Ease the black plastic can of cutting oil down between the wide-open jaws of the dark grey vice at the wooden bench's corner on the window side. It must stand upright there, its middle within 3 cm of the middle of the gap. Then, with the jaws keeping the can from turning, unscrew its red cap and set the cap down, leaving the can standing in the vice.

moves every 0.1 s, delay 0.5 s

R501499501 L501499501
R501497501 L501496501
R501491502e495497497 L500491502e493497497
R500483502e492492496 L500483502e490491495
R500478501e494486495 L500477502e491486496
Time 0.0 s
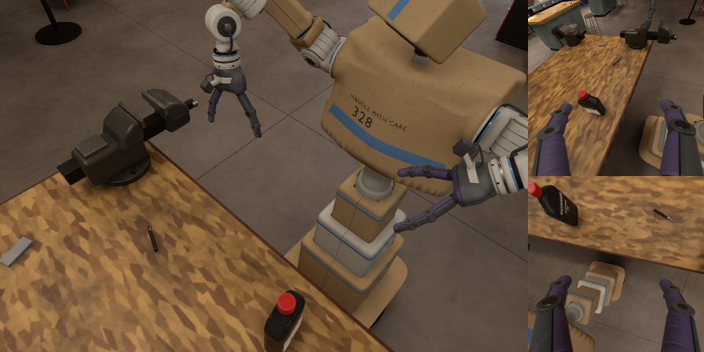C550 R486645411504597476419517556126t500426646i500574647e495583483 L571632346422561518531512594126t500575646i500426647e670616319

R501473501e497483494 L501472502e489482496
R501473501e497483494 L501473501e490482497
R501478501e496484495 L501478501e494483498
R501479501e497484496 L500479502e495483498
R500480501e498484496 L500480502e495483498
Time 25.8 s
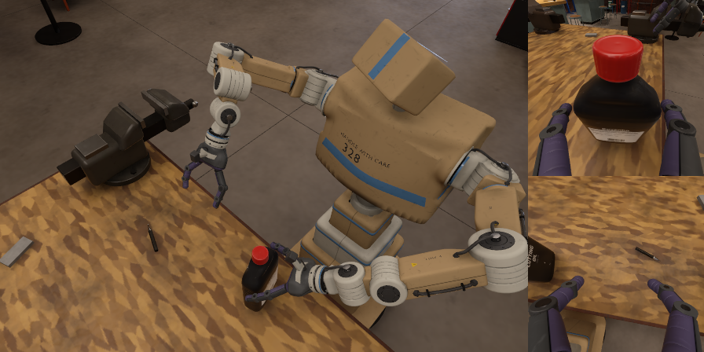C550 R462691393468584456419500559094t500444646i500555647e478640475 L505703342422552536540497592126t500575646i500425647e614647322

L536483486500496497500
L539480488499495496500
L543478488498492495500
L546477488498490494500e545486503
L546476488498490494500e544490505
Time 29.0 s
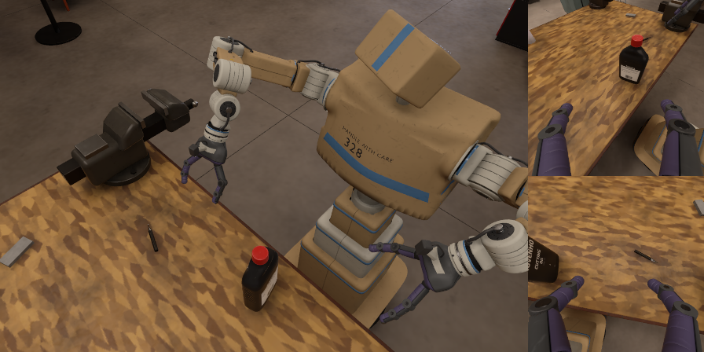C550 R462684393468584456419500559094t500444646i500555647e478636474 L565668321427568504504499600126t500575646i500426647e670633323

R500480501e501481498 L500479501e495483498
R501481501e500482499 L501481502e496483498
R501479501e500481499 L501479502e496483498
R501478502e500481498 L501478501e496482498
R501477502e501479498 L500477501e495481498
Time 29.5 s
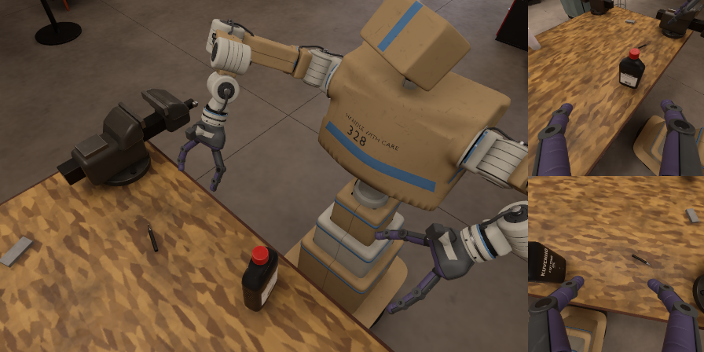C550 R462671393468584456419500559094t500444646i500555647e479623474 L565655321427568504504499600126t500575646i500426647e669624321

R501479501e501480498 L500478501e496482498
R501479501e501481498 L501479501e496482498
R501479501e500481498 L501479502e496483498
R500479501e500480498 L501479502e496482498
R500477501e500479498 L500477501e495481498
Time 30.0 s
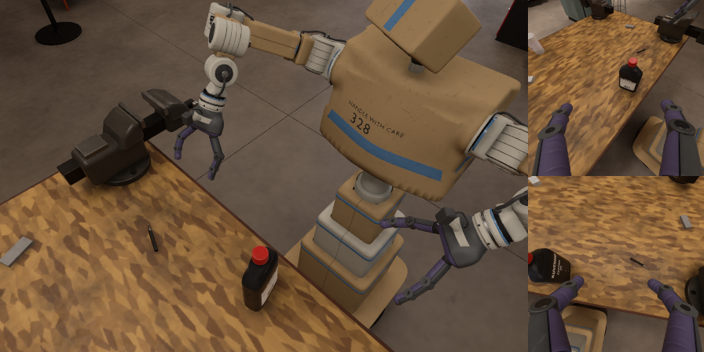C550 R462660393468584456419500559094t500444646i500555647e480612474 L565644321427568504504499600126t500575646i500426647e668614320

R501477502e501479498 L500476501e495481498
R501478502e501480498 L501478501e495482498
R501480501e500482498 L501481502e496484498
R501479501e500481498 L501479502e495483498
R501479501e500480498 L501479501e495483498
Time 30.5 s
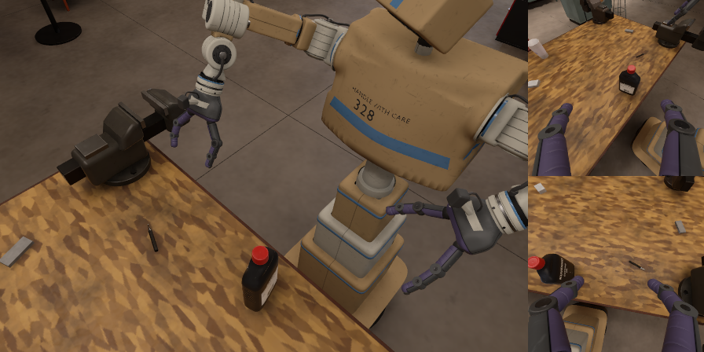C550 R462647393468584456419500559094t500444646i500555647e480599474 L564632321427568504504499600126t500575646i500426647e667603320

R501479502e500480498 L500478501e494483497
R501481502e500481499 L500480502e495484497
R500485501e499483499 L501485502e496486497
R500489501e499489498 L501489501e495492497
R501494502e500495498 L501494501e494499497
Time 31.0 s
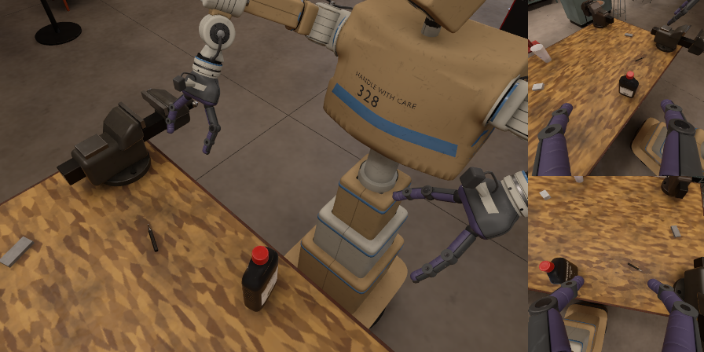C550 R462637393468584456419500559094t500444646i500555647e480590474 L564621321427568504504499600126t500575646i500426647e666595319

hold
hold
hold
hold
R502498500
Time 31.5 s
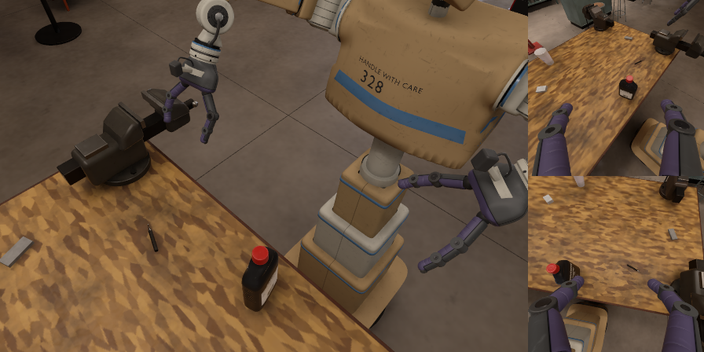C550 R462630393468584456419500559094t500444646i500555647e479580474 L564614321427568504504499600126t500575646i500426647e665588318

R507502495
R514507489500499500500e504495489
R523514481500498500500e508489483
R531518474500497500500e512487475 L501498501
R535521471500497499500e514488469
R536522470500497499500e514496464
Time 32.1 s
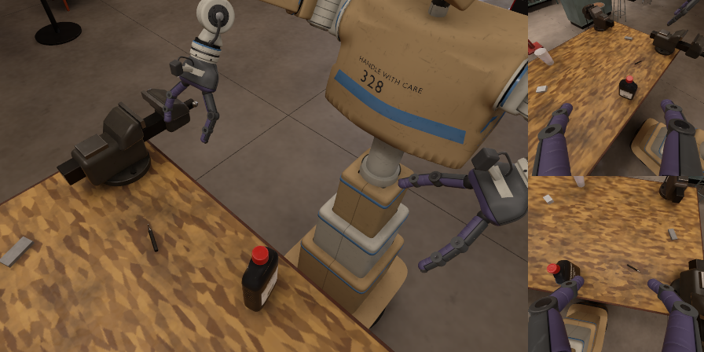C550 R463630392468584456419500559094t500444646i500555647e480580474 L564614321427568504504499600126t500575646i500426647e664588317

R536522469500497500500
R536524469500497500500
R534525469500496499500
R533528469500496499500
R528531470500496500500
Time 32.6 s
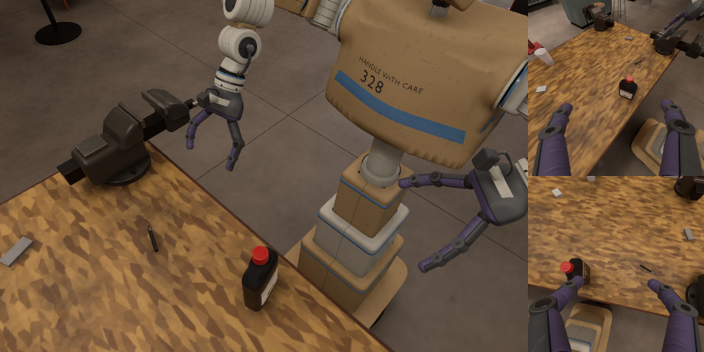C550 R480641377470584455416500555095t500444646i500555647e486574459 L564613321427568504504499600126t500575646i500426647e664588317

R524534470500495500500
R519534472500495500500
R515534476500496499500
R509524484499497499500
R504515491499497500500
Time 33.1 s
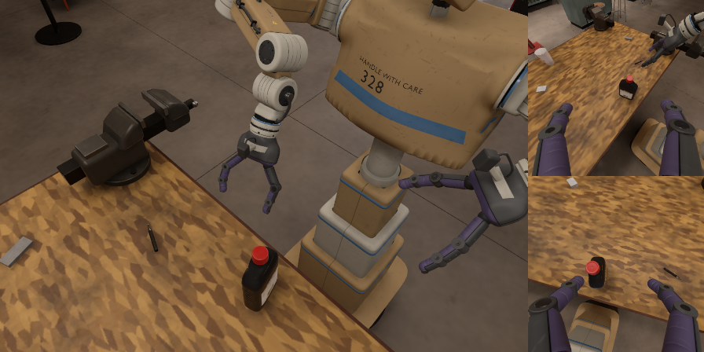C550 R497655360474585455413500550095t500444646i500555647e494580441 L565614321427568504504499600126t500575646i500426647e664588317

R501507497
hold
hold
hold
hold
